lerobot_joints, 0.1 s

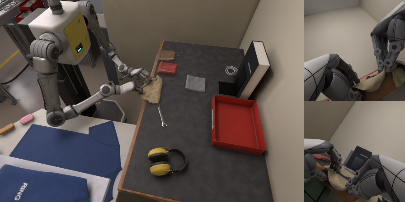R joints -3 31 -39 121 -34 -28 62, 528 -116 932, 61 33 -72, 69 20 69, 0, tips 18 47 135, 29 52 135, 5 52 136, -11 51 131. L joints 5 16 -42 96 -105 -23 124, 558 -32 926, 79 -40 -46, -45 12 -88, 16, tips 16 -35 134, 25 -66 135, 6 -68 135, -11 -65 131. Torso joints 789. Base. Camera 761 -887 1820, -12 61 -78, 98 19 -1
{"right_j1.pos": -3.5, "right_j2.pos": 31.1, "right_j3.pos": -38.8, "right_j4.pos": 120.8, "right_j5.pos": -34.0, "right_j6.pos": -27.7, "right_j7.pos": 62.2, "right_grip.pos": 0, "right_thumb_x.pos": 17.8, "right_thumb_y.pos": 46.7, "right_thumb_z.pos": 134.9, "right_index_x.pos": 28.9, "right_index_y.pos": 51.8, "right_index_z.pos": 134.9, "right_middle_x.pos": 5.0, "right_middle_y.pos": 52.5, "right_middle_z.pos": 136.2, "right_ring_x.pos": -11.3, "right_ring_y.pos": 51.2, "right_ring_z.pos": 131.4, "left_j1.pos": 5.1, "left_j2.pos": 16.1, "left_j3.pos": -42.2, "left_j4.pos": 95.6, "left_j5.pos": -104.9, "left_j6.pos": -23.0, "left_j7.pos": 123.5, "left_grip.pos": 16, "left_thumb_x.pos": 16.0, "left_thumb_y.pos": -34.6, "left_thumb_z.pos": 133.6, "left_index_x.pos": 24.6, "left_index_y.pos": -66.2, "left_index_z.pos": 134.9, "left_middle_x.pos": 6.4, "left_middle_y.pos": -68.3, "left_middle_z.pos": 134.8, "left_ring_x.pos": -11.0, "left_ring_y.pos": -65.2, "left_ring_z.pos": 131.5, "t1.pos": 789.4, "forward.pos": 0.0, "left.pos": 0.0, "turn_left.pos": 0.0}

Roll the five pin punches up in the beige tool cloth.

{"right_j1.pos": -3.5, "right_j2.pos": 31.1, "right_j3.pos": -38.9, "right_j4.pos": 120.8, "right_j5.pos": -34.0, "right_j6.pos": -27.7, "right_j7.pos": 62.2, "right_grip.pos": 0, "right_thumb_x.pos": 21.4, "right_thumb_y.pos": 74.2, "right_thumb_z.pos": 122.6, "right_index_x.pos": 20.9, "right_index_y.pos": 38.1, "right_index_z.pos": 129.0, "right_middle_x.pos": 5.9, "right_middle_y.pos": 43.8, "right_middle_z.pos": 131.1, "right_ring_x.pos": -11.3, "right_ring_y.pos": 50.8, "right_ring_z.pos": 130.9, "left_j1.pos": 5.5, "left_j2.pos": 16.9, "left_j3.pos": -43.0, "left_j4.pos": 95.5, "left_j5.pos": -106.1, "left_j6.pos": -24.3, "left_j7.pos": 125.4, "left_grip.pos": 12, "left_thumb_x.pos": 16.0, "left_thumb_y.pos": -36.6, "left_thumb_z.pos": 134.6, "left_index_x.pos": 24.6, "left_index_y.pos": -63.2, "left_index_z.pos": 135.9, "left_middle_x.pos": 6.4, "left_middle_y.pos": -64.3, "left_middle_z.pos": 135.8, "left_ring_x.pos": -11.0, "left_ring_y.pos": -61.2, "left_ring_z.pos": 131.4, "t1.pos": 789.4, "forward.pos": 0.2, "left.pos": -0.1, "turn_left.pos": 0.0}
